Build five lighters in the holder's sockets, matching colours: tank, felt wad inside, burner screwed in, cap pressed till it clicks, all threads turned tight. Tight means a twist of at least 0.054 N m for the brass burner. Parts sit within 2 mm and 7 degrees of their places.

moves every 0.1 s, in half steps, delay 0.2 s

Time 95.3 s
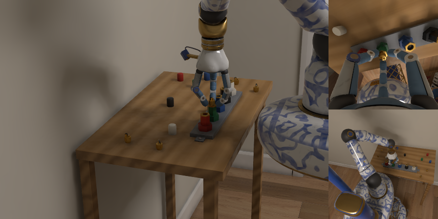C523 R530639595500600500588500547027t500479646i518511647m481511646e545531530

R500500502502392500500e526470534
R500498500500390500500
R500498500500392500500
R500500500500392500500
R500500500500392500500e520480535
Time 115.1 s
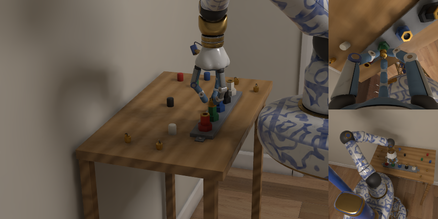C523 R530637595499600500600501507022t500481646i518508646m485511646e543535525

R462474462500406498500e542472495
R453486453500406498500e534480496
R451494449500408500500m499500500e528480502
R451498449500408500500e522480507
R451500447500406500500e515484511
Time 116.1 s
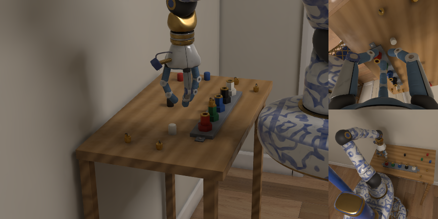C523 R508629573500600501469500595026t500479646i519510647m482511646e559521528

R457528454498406500500e477510509
R466538464498408500500e473514512
R474544473500408502500e471514516
R483542483500408502500e475510522
R492536492498414500500e479506523
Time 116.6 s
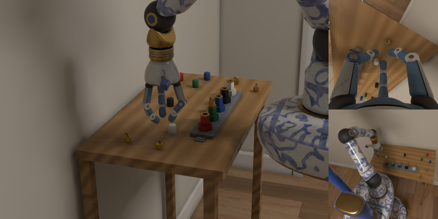C523 R496636560501600500406501535026t500479646i519510647m482511646e553524530

R498524498498446500500e485504517
R500516498
hold
hold
hold
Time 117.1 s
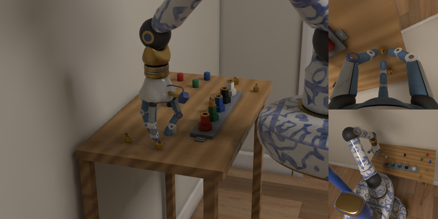C523 R494645557500600500403500476026t500479646i519510647m482511646e548526534

hold
hold
R500508502
R500516502
R500520502
R500522502
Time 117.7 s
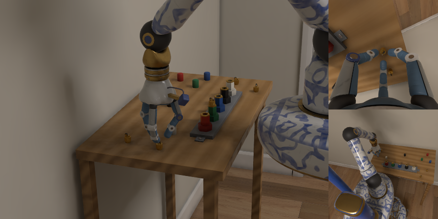C523 R494646557500600500403500476026t500479646i519510647m482511646e547527534

R500520500
R500514500
R500508500
hold
hold
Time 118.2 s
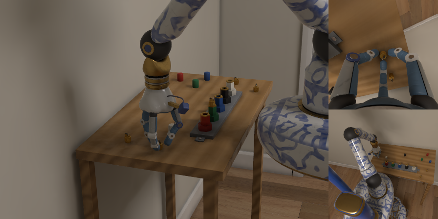C523 R494651558500600500403500476026t500479646i519510647m482511646e544529535

hold
Rt500505500i495498500m504497500
Rt500510500i491495500m509495500
Rt500503499i496498498m503498499
Rt500509496i488493494m511493494
Rt500504499i495497498m504497498
R500498500500492500500t500511496i487493494m513493494
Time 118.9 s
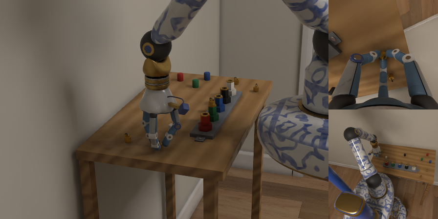C523 R493651558500600500403500476014t500486647i513508647m487508647e544529535

R500490500502458500500t500517492i479488487m520489488
R502478502502422500500t500518490i476487484m523487485
R510456507500406500500i477487484
R521440515500402500500e542456540
R538442526500402500500e551454541
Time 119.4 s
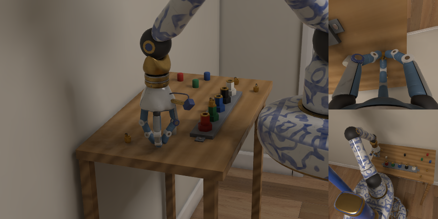C523 R494649558500600501415500448010t500488646i512506646m488507646e545527538

R552454537500402500500i477488484
R563472546502402498500
R567486550502404498500
R567496548502404498500
R565500548502402498500
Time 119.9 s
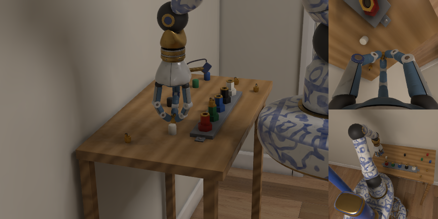C523 R505636566499600500492500400010t500488646i512506646m488507645e559515551

R557500541500402500500
R546500533500410500500
R531500522502444498500
R519500513
R508500506
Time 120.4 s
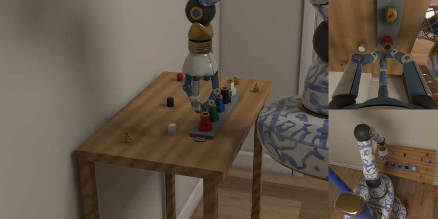C523 R521636578499600500574501432010t500488646i512506646m488507645e570510562

R502500502500500500500
hold
Rt500517490i476489484m522488485
hold
hold
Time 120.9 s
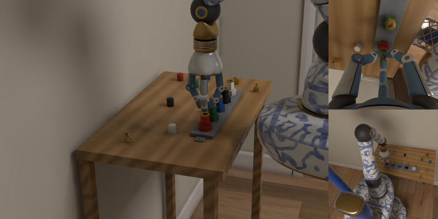C523 R524636579500600500579500439010t500488646i512506646m488507645e571509562

hold
R500500502
R500504502
R500510502e490504495
R500512502
R500510500
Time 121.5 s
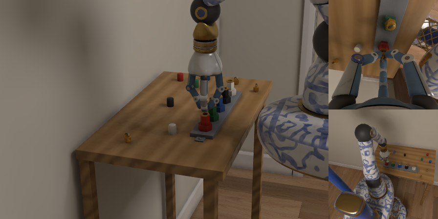C523 R524637580500600500579500439010t500488646i511506646m488507645e571509563

hold
hold
R500502500500516500500
R500502500500536500500
R500502500500556500500
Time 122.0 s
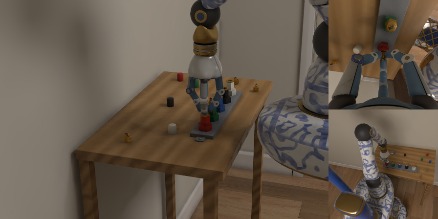C523 R524638580500600500578500438010t500488645i511507646m488507645e569510562

R500502500500574500500
R500502500498592500500
R500502500498602500500
R500502500500608500500e491504477
R500502500500610500500
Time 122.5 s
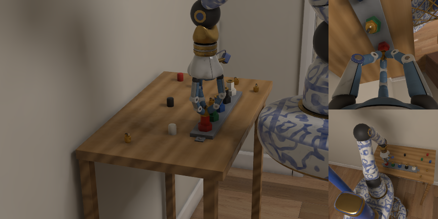C523 R524638580500600500522500403010t500488645i511507646m488507645e568510560

R500502500500610500500
R500502500500612500500
R498502500500612500500
R498502500500610500500e488508471
R500502502498610500500
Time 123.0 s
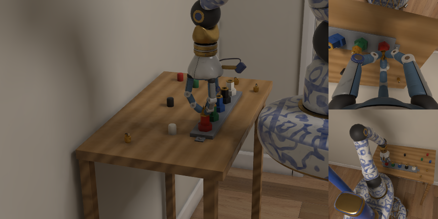C523 R524638579500600500427500431010t500488645i511506646m488507645e567511554

R500502500500610500500i475490484
R500502500500610500500e486510467
R498502500500612502500
R500502502500610502500
R500502502500610500500e483518459
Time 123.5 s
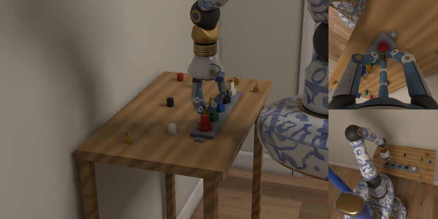C523 R524638579500600500404500528010t500488645i511507646m488507645e564513547

R500502502500610500500
R500502500500610500500
R500504502500610500500e481526453
R500504502500610500500
R500502500500610502500e479532451
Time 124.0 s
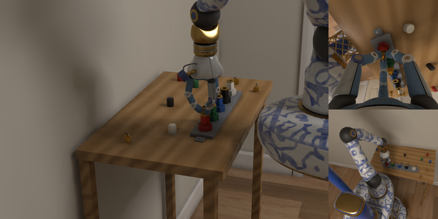C523 R524638579500600500477500597010t500488645i511507646m488507645e560517536

R502502500500610502500
R502504500500610500500
R502504502500610500500e477544453
R500504502500612500500
R502504500500610500500
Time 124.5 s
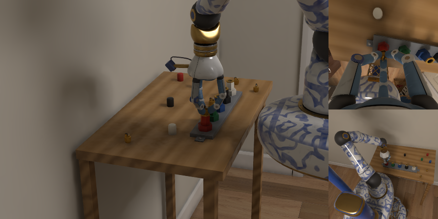C523 R524639579500600500572500569010t500488645i511507646m488507645e555526524

R502504500500610500500
R502504500500612500500e482548465
R502504500498610500500
R502504500498604500500
R502504500500576500500e487534479
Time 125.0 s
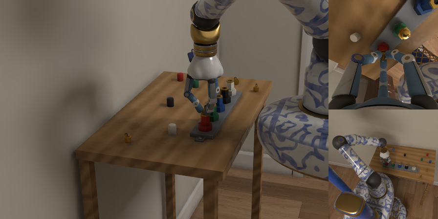C523 R524639579500600500596500472010t500488645i511507646m488507645e550537513

R502504498500542500500
R502504498500520500500
hold
hold
R500500500500500500500
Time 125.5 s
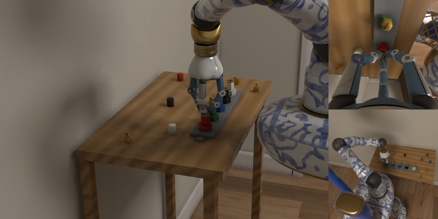C523 R524639579499600500571501430010t500488645i511507646m488507645e548544508

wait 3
R500502500t500514493i478491486m519490488
R500504500500498498500t500506497i490496495m508495496
R502504500500478498500t500499500i500500501m500500501
R502504498500454500500t500499500i501501500m499501500
R500504500500426500500t500499500i502501500m499501500
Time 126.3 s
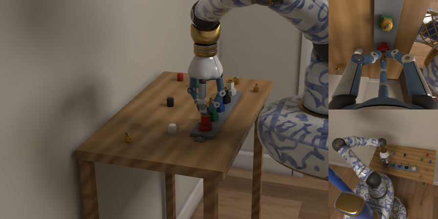C523 R524639579500600500571500430011t500488646i511507646m488508646e548544508

R500502500500402498500t500499499i502501499m499501499e509466523
R500500500500392500500t500496500i504502500m497502500
R500498500500390500500t500493500i505503500m495503500
R500498500500392500500e516462533
R500500500500392500500t500496501
